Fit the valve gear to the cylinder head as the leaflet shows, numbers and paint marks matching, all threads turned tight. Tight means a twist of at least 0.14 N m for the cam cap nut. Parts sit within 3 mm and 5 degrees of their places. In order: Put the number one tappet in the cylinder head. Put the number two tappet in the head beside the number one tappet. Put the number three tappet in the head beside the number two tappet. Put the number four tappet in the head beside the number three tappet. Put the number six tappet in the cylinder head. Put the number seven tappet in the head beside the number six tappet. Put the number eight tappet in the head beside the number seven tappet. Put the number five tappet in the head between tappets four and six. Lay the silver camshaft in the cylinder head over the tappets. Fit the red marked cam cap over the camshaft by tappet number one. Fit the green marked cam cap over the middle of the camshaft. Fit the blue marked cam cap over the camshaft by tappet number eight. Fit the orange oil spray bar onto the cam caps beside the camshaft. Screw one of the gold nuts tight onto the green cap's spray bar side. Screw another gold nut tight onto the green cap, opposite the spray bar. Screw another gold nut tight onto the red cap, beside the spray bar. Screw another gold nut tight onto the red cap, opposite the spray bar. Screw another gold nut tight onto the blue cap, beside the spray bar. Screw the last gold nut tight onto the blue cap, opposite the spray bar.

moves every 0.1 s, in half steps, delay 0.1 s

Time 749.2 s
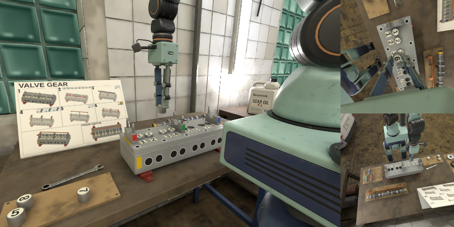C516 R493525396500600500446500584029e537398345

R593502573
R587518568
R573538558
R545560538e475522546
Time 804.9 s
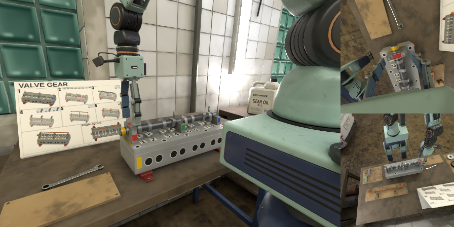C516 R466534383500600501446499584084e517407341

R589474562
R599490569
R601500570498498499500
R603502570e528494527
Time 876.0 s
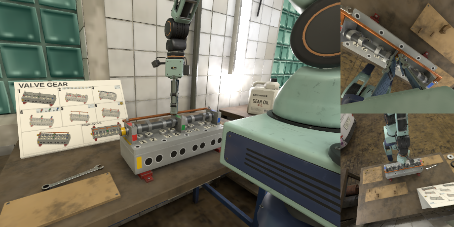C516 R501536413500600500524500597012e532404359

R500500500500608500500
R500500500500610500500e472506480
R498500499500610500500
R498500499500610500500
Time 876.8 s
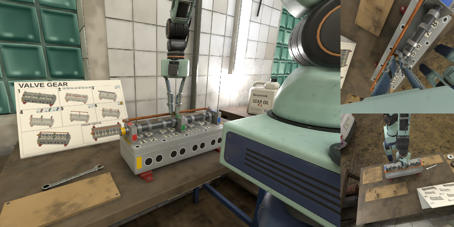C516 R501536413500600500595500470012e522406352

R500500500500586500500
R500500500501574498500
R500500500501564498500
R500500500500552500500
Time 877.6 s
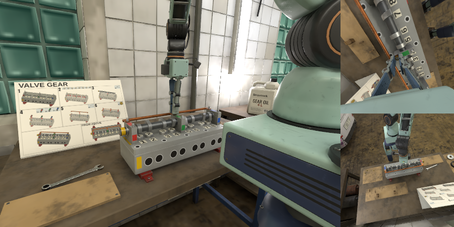C516 R501536413500600500536500407013e514410346

hold
hold
R500502500500502500510
R500502500500502500508
hold
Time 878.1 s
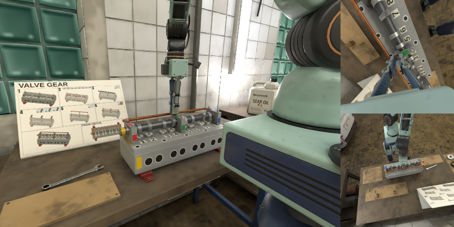C516 R501536413500600500533500406013e513411346

hold
R506488500500496500500
R516468504500488500500
R544462514500466500500
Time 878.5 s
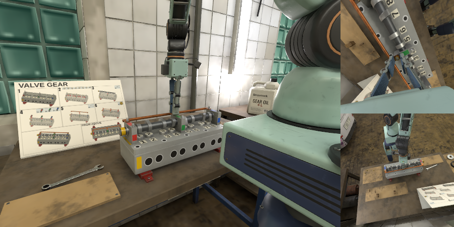C516 R501536413500600500534500406021e514410346

R583478525500438500500
R611492535500416500500
R620498539500408500500
R622498539500406500500e557486545
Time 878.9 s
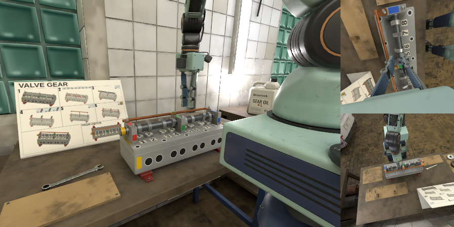C516 R514530417500600500562500422021e526405351

R622500539500406500500e553492544
R621502537501406498500e553496544
R621506537503404499500e555500546
R620514539503402499500e552508552
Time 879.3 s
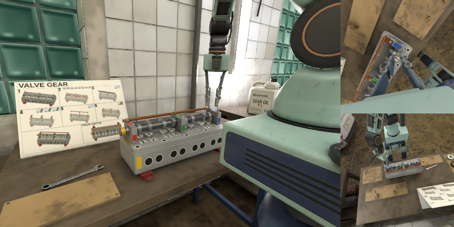C516 R544530427500600499599500489021e539403361

R618528540501402498500
R612542537501404498500
R609556534501404498500
R602570531503408499500
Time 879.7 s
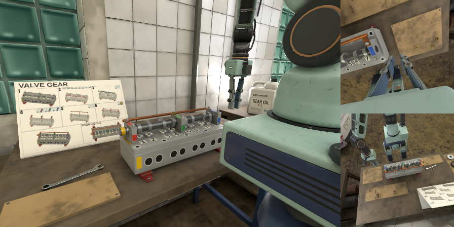C516 R569536435500600499581500559021e551406374

R591584526502416501500
R571590523502432501500
R548592515503454499500
R527580509503472499500
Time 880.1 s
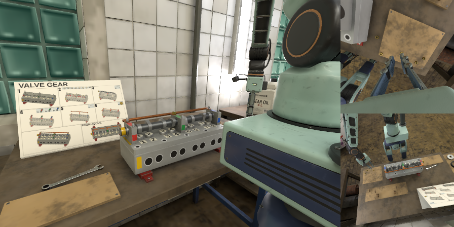C516 R587551440499600499537501593021e566416390

R511560505501488498500
R504538502501496498500
R500522500
R500510500503500499500
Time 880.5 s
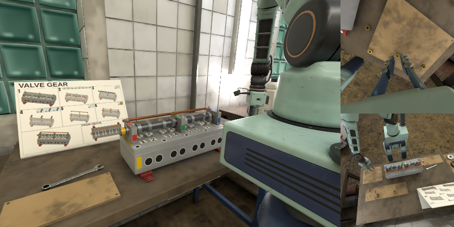C516 R593568442500600499520501598021e572425398

hold
hold
hold
R500510500
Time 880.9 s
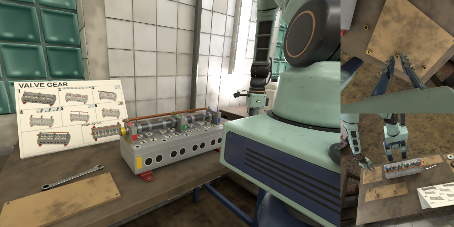C516 R593569442500600500520500598021e572425398

R503520499500502500500
R503522499
R502516501
R499510502
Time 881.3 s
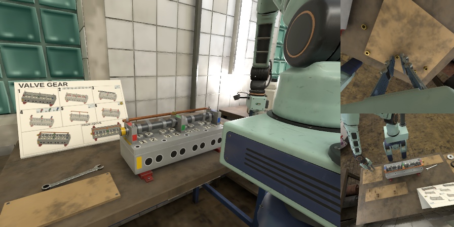C516 R593572442500600500520500598021e573428400

R500506500500500500487
hold
hold
hold
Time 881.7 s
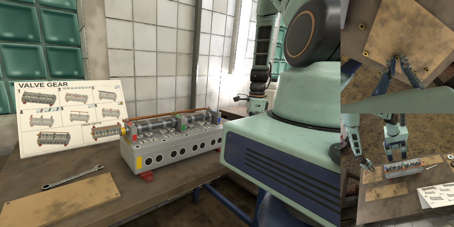C516 R593574442500600500521500598015e573429400

R500496500
R500478500
R498454499e483470478
R493424497500494500500e477452460
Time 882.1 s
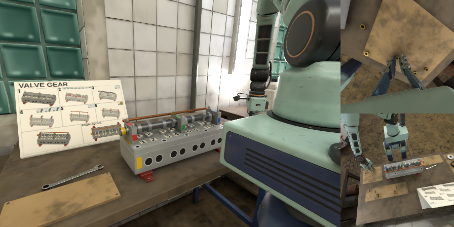C516 R593572442500600500520500598013e573427399

R483404493500488500500e475440444
R467394484498478499500
R450402475497466501500
R433414468498452499500
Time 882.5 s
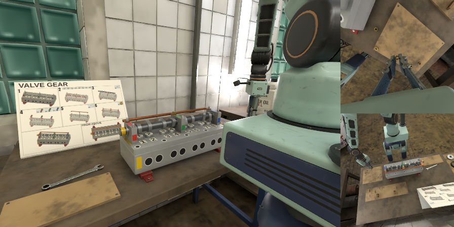C516 R589553440500600501511499599013e567415388

R419426460498442499500
R408440456497438501500
R402452453497436501500
R398464454497434501500
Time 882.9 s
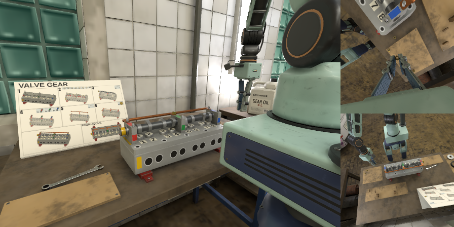C516 R573536432500600501471500596013e563403371

R395476450499434502500
R393488450499436502500
R395496450500436500500
R393500450498436499500
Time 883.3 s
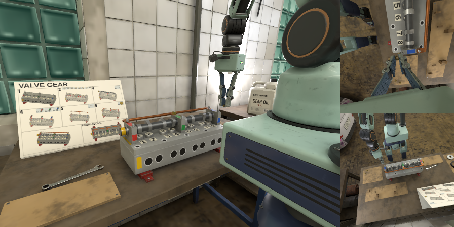C516 R550530422500600501429500571013e559398359

R393500450497438501500
R395500450499438502500
R397500451499440502500
R410500457499448502500
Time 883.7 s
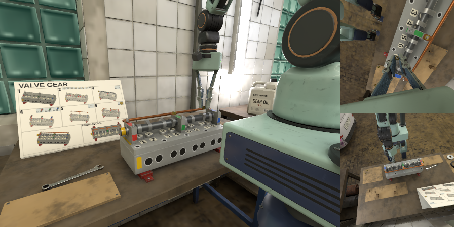C516 R527530411501600500405501530013e554397355

R424500464499456502500
R447506476499468502500
R467510484497480501500
R485510494499490502500
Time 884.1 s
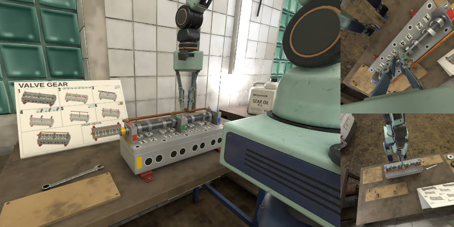C516 R510530402501600501400501496013e550398355

R494508500
hold
R500502500
hold
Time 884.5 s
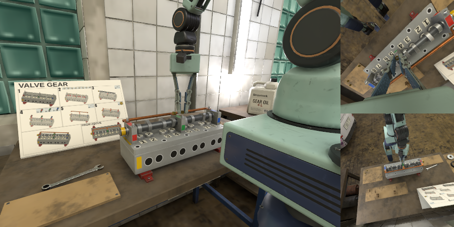C516 R508532402500600500400500492013e549398356

hold
hold
R500502500
R500506500
R500510500
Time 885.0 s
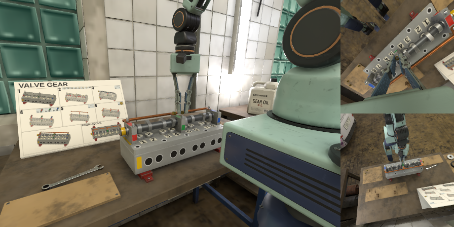C516 R508533402500600500400500492013e549398356

R500512500
R500512500
R499512502
R500512500
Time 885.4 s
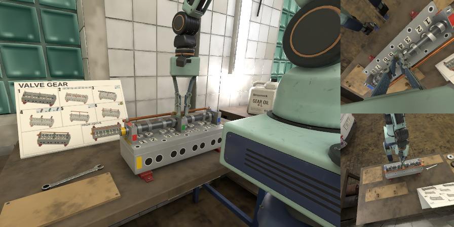C516 R508535402500600500400500492013e548399358

hold
R500500500
hold
hold
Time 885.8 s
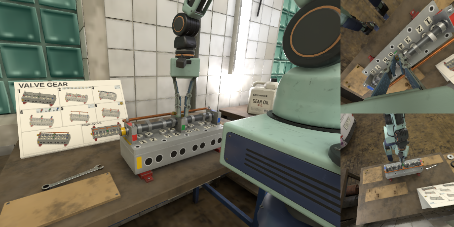C516 R508536402500600500400500492013e548399359

hold
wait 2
R500500500500548500500
R500500500500596500500
R498500499500616500500
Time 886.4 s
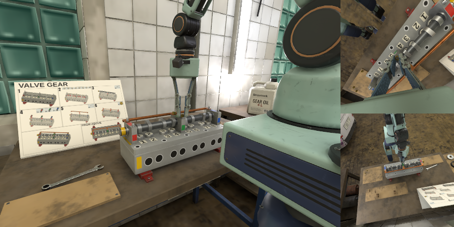C516 R508536402500600500400500506013e548399358

R498500499500616500500
R498500499500614500500
R498500499499614502500
R498500499499616502500
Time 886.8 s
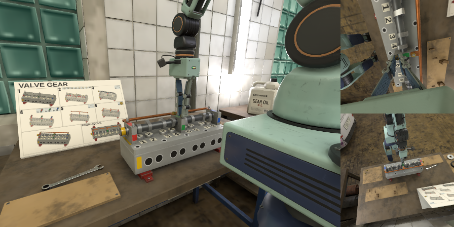C516 R508536402500600500449500586013e545399356

R498500499500616500500
R498500499500614500500
R498500499500614500500
R498500499500616500500
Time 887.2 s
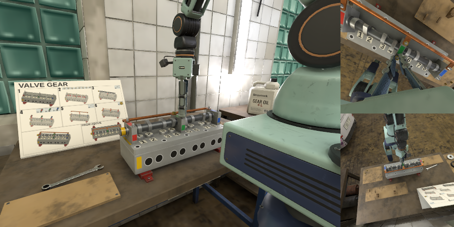C516 R509536402500600500523500597013e542399354

R497500501500616500500e477502486
R497500501499616502500
R497500501500616500500
R498502499500616500500
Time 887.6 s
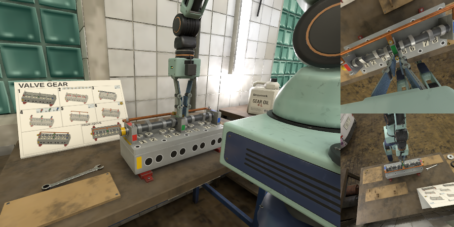C516 R508536402500600500594500535013e538400351

R498502499500616500500
R498502499500616500500
R498502499500616500500
R498502499500616500500
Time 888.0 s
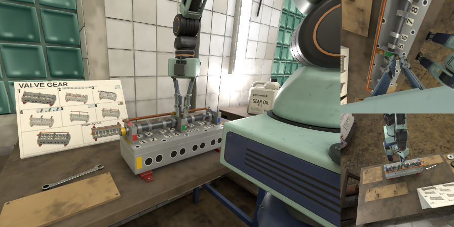C516 R508536402500600500592500461013e534400349

R500502500500616500500e473508480
R500502500500614500500
R498502499500614500500
R498502499500616500500
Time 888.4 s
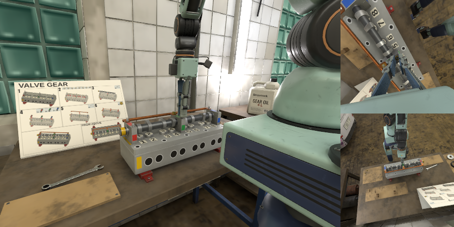C516 R508536402500600500518500402013e529402345

R498502499498608499510
R498502499498568499506
R500502500501524498500
hold
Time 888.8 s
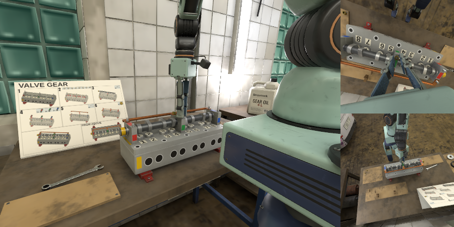C516 R508536402500600499457499410019e523404342

R503500499500490500500
R500500500500450500500
R500500500500408500500
R500500500500388500500
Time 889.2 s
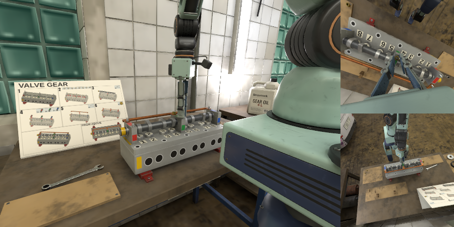C516 R508536402500600500481500402019e524403342

R500498500500386500500
R500498500500384500500
R500500500499384502500
R502500501499384502500
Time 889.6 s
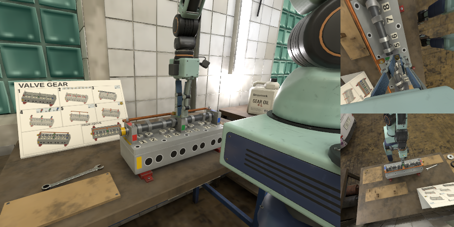C516 R508536402500600500562500422019e531401346

R502500501500384500500
R500500500500386500500
R500500500500384500500
R499500502500384500500
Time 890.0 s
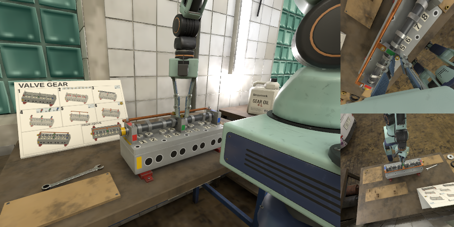C516 R508536402500600500600500497019e535400350

R500498500500384500500
R500498500500386500500
R500500500500384500500
R500502500500384500500
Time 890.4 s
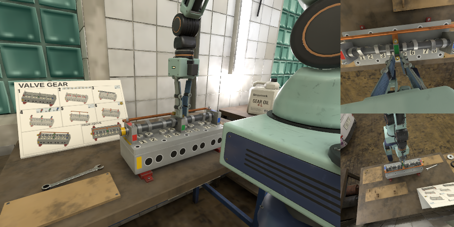C516 R508536402500600500574500567019e540400352

R500500500500384500500
R500500500500384500500e510498508
R500500500500384500500
R501500498500384500500
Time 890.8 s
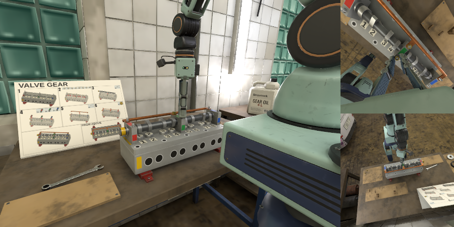C516 R508536402500600500485500599019e542399355

R502500501500384500500
R500500500500384500500
R500500500500386500500
R500500500500386500500
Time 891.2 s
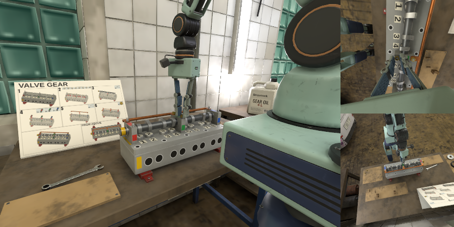C516 R508536402500600500414500552019e546399357

R500500500500392500489
R500500500500432500500
hold
hold
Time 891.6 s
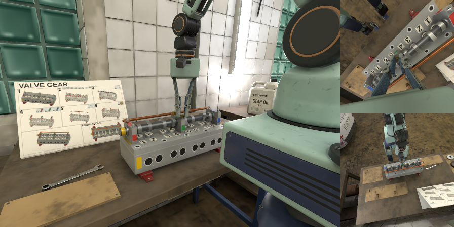C516 R508536402500600500400500492013e549399359

R500500500500508500500
R500500500500548500500
R500500500500592500500
R500500500500612500500
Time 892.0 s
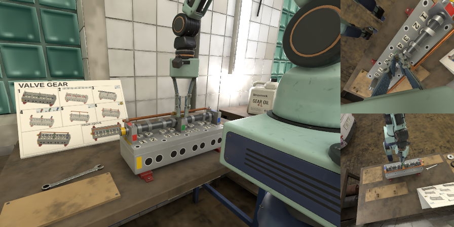C516 R508536402500600500401500516013e548399359

R500500500500616500500
R500500500500616500500
R500500500500616500500
R498500499500616500500e480502485
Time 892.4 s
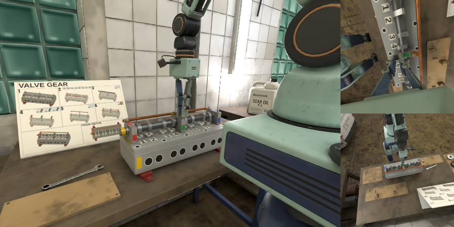C516 R508536402500600500449500586013e545399357

R498500499500616500500
R498500499500614500500
R498500499500614500500
R498500499499614502500
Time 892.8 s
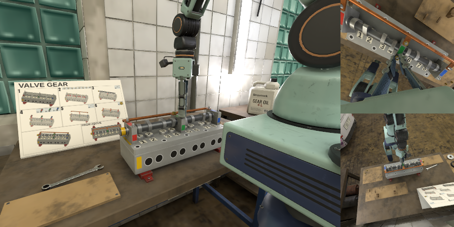C516 R508536402500600500533500594013e541399354

R498500499499616502500
R498500499500616500500
R498500499500616500500
R498500499500616500500e478504485
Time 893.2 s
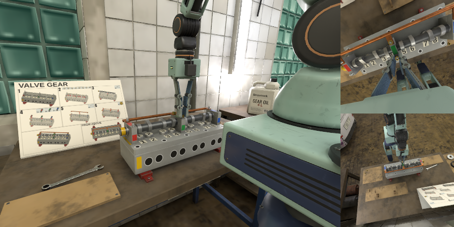C516 R508536402500600500594500535013e538400351

R498500499500616500500
R498500499500614500500
R498500499499616502500
R498500499500616500500
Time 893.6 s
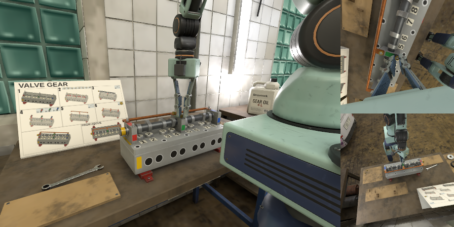C516 R508536402500600500587500451013e534400348

R498500499500614500500
R498500499500614500500e471508482
R498502499500616500500
R498502499500616500500
